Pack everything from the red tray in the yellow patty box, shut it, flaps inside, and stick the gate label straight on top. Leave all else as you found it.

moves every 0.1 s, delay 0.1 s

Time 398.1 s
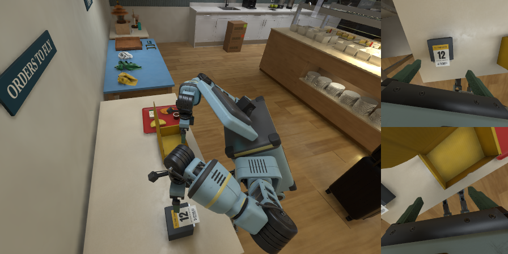C543 R499670420500600499508501600110e522629493 L496656328500600500509500600110e559624291

hold
R500500503
R501500509500500500495
R502501519
R504501529
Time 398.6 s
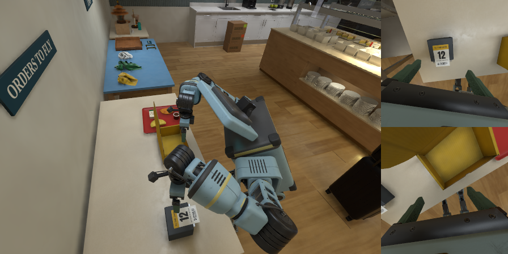C543 R499670424500600499508501600105e522630497 L496656328500600500509500600110e559624291

R505500538
R506500544500500500496e511503542
R506501547e514504543
R506501548e515507542
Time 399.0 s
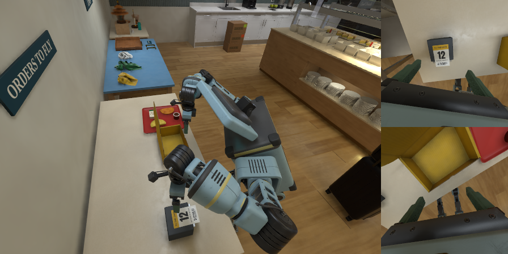C543 R502670442500600499508501600101e528631514 L496656328500600500509500600110e559624291

R506501548e517509541
R506500548500500499495
R506500548
R506501547
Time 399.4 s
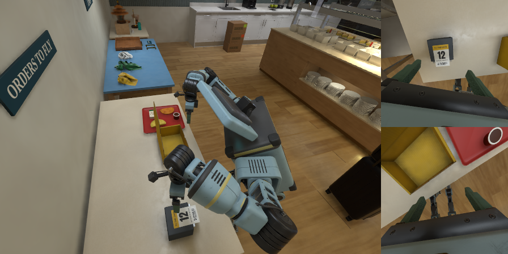C543 R506670464500600499508501600096e537637532 L496656328500600500509500600110e559624291

R506501547
R506501548e527511532
R506501545
R505500539501500500497
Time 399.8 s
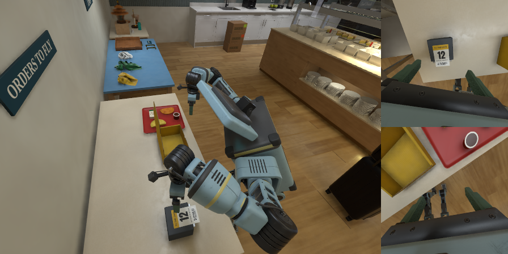C543 R509670484500600499508501600096e549642546 L496656329500600500509500600110e559624291

R504500529
R502500519
R501500510
R500500504
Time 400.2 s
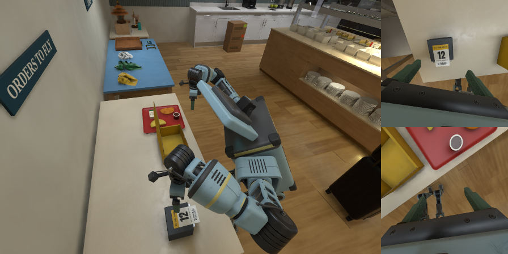C543 R511671494500600500508500600093e554646551 L496656328500600500509500600110e559624291

R500500501
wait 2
B500499501
B499495504
B498490509
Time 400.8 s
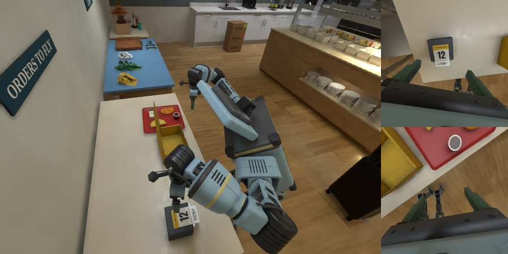C543 R511671494501600500508500600093e554646552 L496656328500600500509500600110e560624292

B497485514
B496481518
B495477521
B495473524
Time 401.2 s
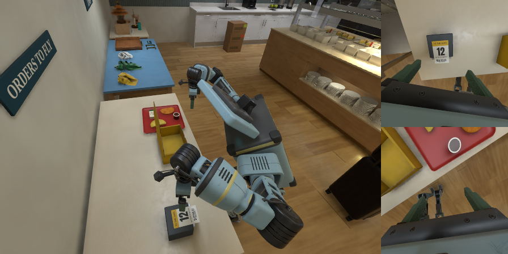C543 R509671496501600500503500600093e549646556 L502656330500600500504500600110e569624297

B494470527
B494467530
B494465532
B493464534
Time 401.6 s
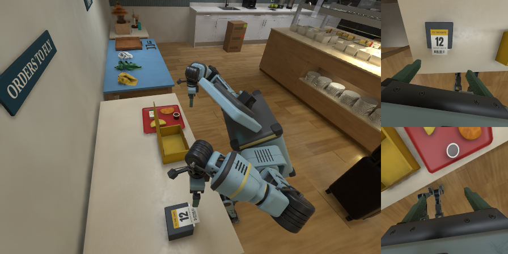C543 R507671501501600500495500600093e540646565 L514656335500600500495500600110e583624309

B493464534
B493463534
B494464533
B494465532
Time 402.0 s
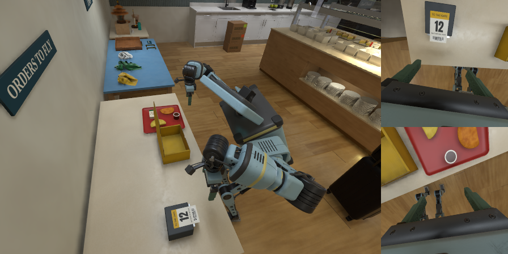C543 R503671506501600500484500599093e529646573 L527656342500600500485500599110e599624323

B494467530
B494470528
B495473525
B495476521
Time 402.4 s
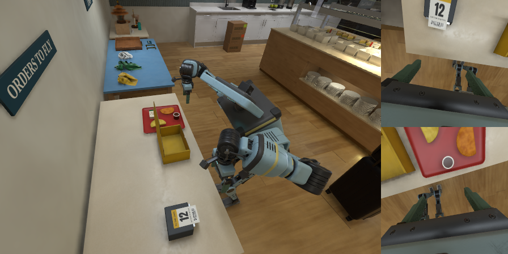C543 R498671511501600500475500597093e520646579 L538656349500600500476500597110e611624336

B496481517
B497485514
B498489510
B499494506
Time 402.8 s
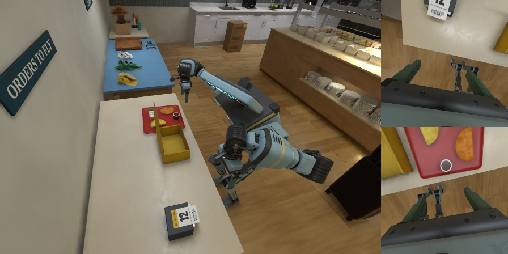C543 R496671513501600500471500596093e514646582 L543656354500600500471500596110e616624343

hold
hold
hold
hold
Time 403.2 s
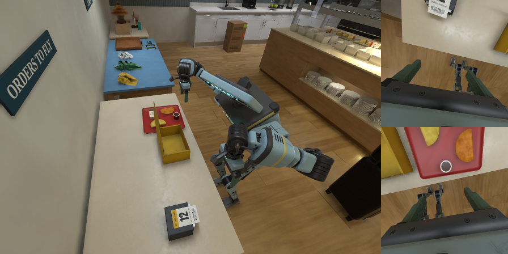C543 R496671513501600500470500595093e514646582 L544656354500600500470500596110e617624343

hold
hold
R499500499
R497501498499499502500
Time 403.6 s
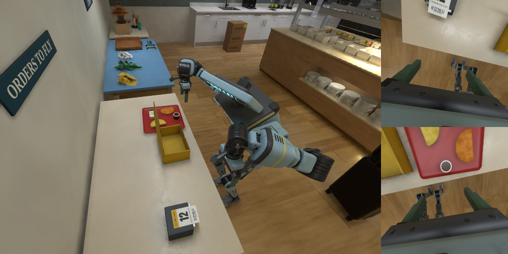C543 R495671513501600500470500595093e514646582 L544656354500600500471500596110e617624343

R494501498498498504500
R491501497497498505500
R489501496496497506500e503499503
R486502495496496507500e504499505
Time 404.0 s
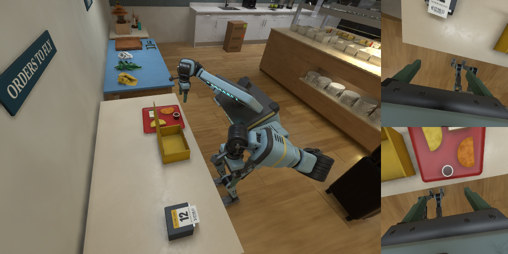C543 R492671512493600496466502594093e515646583 L544656354500600500471500596110e617624344

R483501495496496509500e503500504
R480500494495495511500e503502505
R478498494495493513500e504502506
R476497494496492515500e505501507
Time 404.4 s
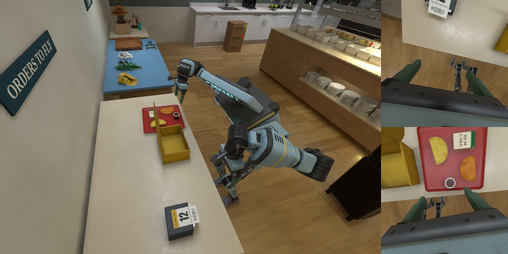C543 R483671509478597488458501591093e516646585 L544656354500600500471500596110e617624344

R473495494496491517500e505501507
R471492494496490519500e506502508
R470489494497489521500e506503508
R470486495499487523500e506503508
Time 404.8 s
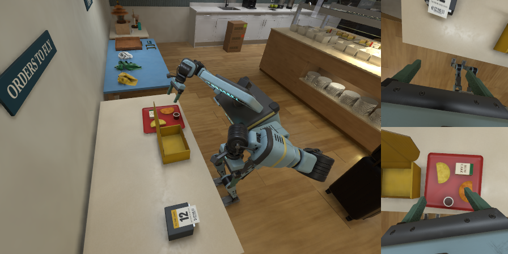C543 R470668507454586479446491584093e518647588 L544656354500600500470500596110e617624344

R470482495501486525500e507502509
R471478496502486527500e508503510
R473475496504485529500e507505509
R476471496506484531500e508505510
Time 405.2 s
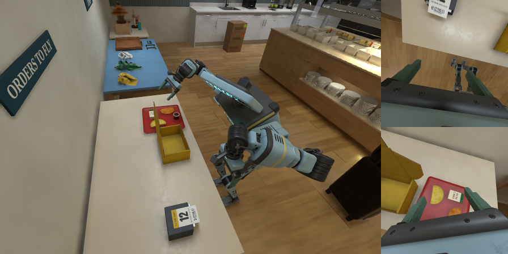C543 R457658506429563470438463569093e522648592 L544656354500600500471500596110e617624344

R480468496508484532500e509505511
R485466496511484534500e509505510
R490465495514485536500e509506511
R497464494516485538500e509507510
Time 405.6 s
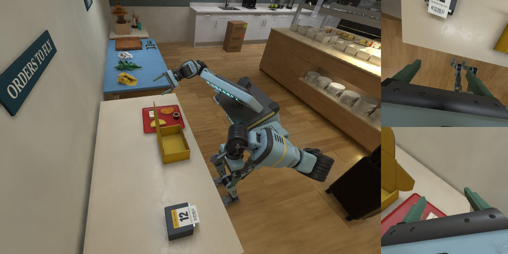C543 R450644504413529459453423544093e525650596 L544656354500600500471500596110e617624343

R504465493518485539500e509508510
R510468492520486540500e510507510
R517471490522487541500e510507510
R524475488524488542500e509508509
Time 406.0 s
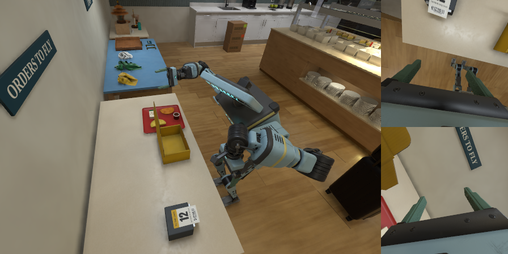C543 R454629500418494444503400507093e530654600 L544656354500600500471500596110e617624343

R530480486525488544500e508508507
R534486484526488545500
R537493483527489546500
R538501483527489547500
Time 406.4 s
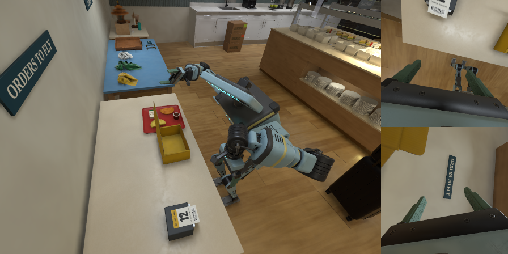C543 R469623493441474423565428474093e533657603 L544656354500600500471500596110e617624343

R538508482528489548500
R535514484527489547500
R530519487526489544500
R525525490526489543500
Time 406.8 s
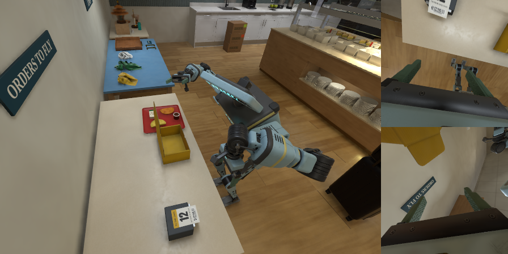C543 R484629485472483405596501472093e534658604 L544656354500600500471500596110e617624343

R520529492526488541500
R513532496525488539500
R507534501525488537500
R502535505525487535500
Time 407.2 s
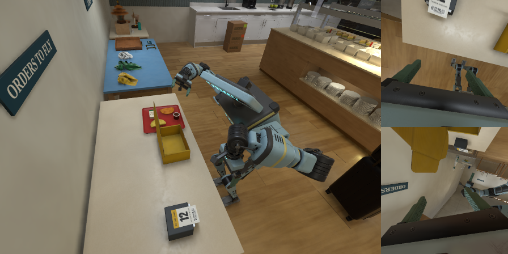C543 R490643483491514401579561501093e532657602 L544656354500600500471500596110e617624343

R498536509524487532500
R494535513524487530500
R490533517524487528500
R487531520524487525500
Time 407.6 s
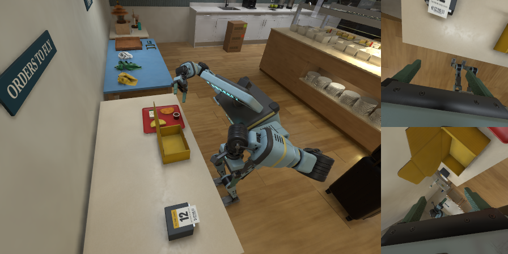C543 R487658489497548412541581542093e529656600 L544656354500600500471500596110e617624343

R485529523523487522500e492498493
R484526525523487520500e491501493
R483523527523488518500e492501494
R483519528522489515500
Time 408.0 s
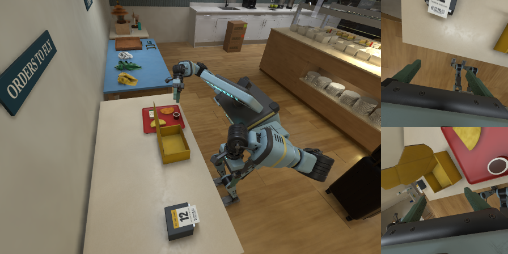C543 R481670501494575434506566575093e526655597 L544656354500600500471500596110e617624343

R484516528520490513500
R485514529519490511500
R486511529519491509500e494499494
R487508527518492507500e493501494
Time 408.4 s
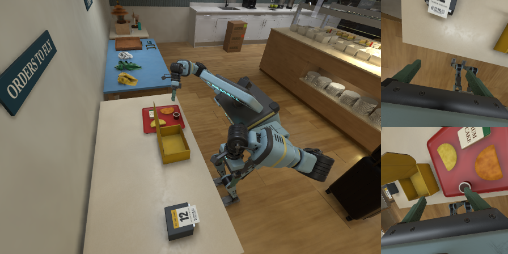C543 R475676514489590458485540590093e524655595 L544656354500600500471500596110e617624343

R488506525516493506500e494502495
R490505524515494505500
R491503522514494503500
R492501519512495502500
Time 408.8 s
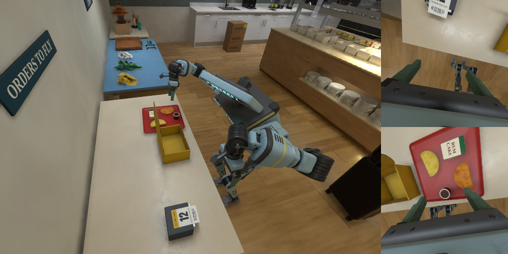C543 R470678525487597479473517595093e521655593 L544656354500600500471500596110e617624343

R494501517510496502500
R496501515509497502500
R496500512507498501500e497503498
R497500509505498500500
